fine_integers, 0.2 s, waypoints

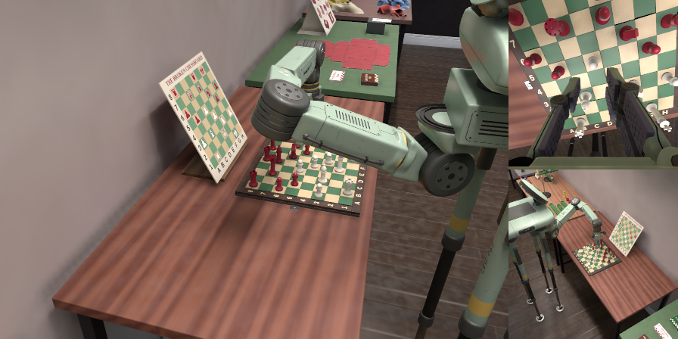R 541 -277 139, 0 -1 -100, -32 -95 0, 33. Base. Camera 432 868 731, 18 -83 -53, -98 -22 1
54056,-27718,13854,30936,-5132,78,3328,0,0,0

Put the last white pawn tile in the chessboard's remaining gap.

54026,-27673,19678,30979,-5006,38,7021,9,49,-1
